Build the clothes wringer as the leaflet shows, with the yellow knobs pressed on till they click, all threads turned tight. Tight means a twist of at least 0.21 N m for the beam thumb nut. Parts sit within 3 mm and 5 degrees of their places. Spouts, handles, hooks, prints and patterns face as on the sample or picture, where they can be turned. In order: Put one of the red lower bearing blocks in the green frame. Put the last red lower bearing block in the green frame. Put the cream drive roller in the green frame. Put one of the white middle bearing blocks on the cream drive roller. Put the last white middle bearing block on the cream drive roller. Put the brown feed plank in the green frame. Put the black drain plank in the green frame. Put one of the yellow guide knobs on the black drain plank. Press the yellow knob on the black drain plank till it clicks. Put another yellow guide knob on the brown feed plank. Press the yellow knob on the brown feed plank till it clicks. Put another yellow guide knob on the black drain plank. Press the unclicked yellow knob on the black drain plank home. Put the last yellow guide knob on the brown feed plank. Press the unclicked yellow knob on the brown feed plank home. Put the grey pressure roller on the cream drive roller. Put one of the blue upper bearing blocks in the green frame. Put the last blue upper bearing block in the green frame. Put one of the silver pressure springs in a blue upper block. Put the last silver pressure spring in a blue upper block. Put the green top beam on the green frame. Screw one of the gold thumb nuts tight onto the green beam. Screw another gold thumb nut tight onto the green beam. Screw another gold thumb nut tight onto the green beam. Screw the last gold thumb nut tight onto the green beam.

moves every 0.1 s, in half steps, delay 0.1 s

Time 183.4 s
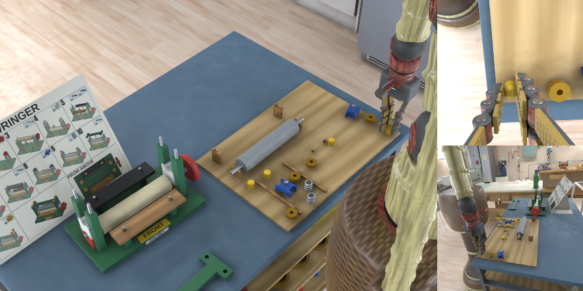C547 R605804557500600500431500572016e600640515

R452430482
R421436472
R396448463
R386460461
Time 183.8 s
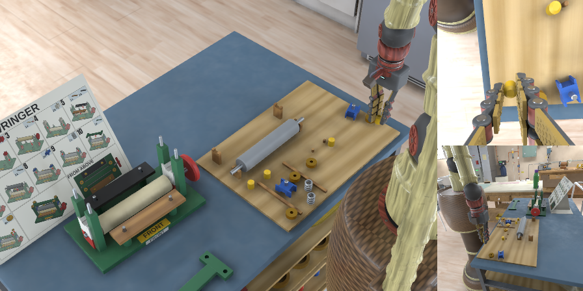C547 R593790553500600500431500572016e593629507

R384470458498502501500
R384472458
R383470460
R382470459
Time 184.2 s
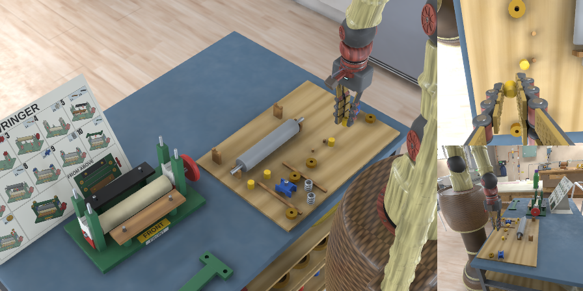C547 R568784545501600500432501573016e577622500

R382470459
R382470459500502503500
R382470459
R381472460
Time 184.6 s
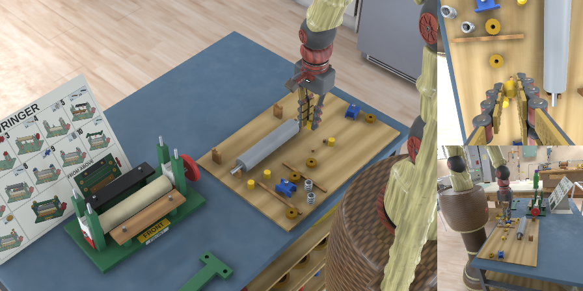C547 R543778536501600500432500573016e564617491

R381470460
R382470462
R382470462498502501500
R383472460
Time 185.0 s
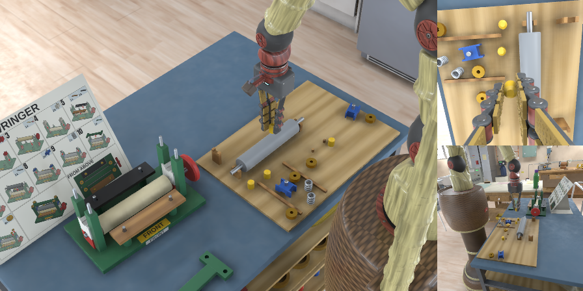C547 R514771527501600500433500574016e549615482

R383472460
R383470460
R382470462500502503500
R382470462
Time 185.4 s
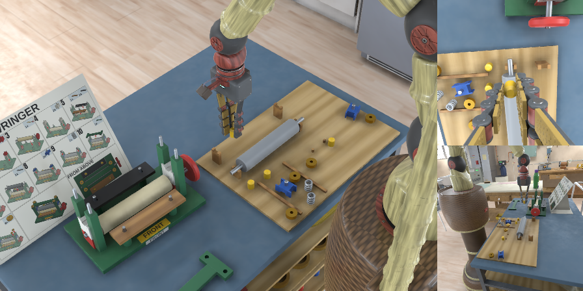C547 R489766518501600500433500575016e538615475

R383470463
R383470463
R383472463
R385472462500502503500
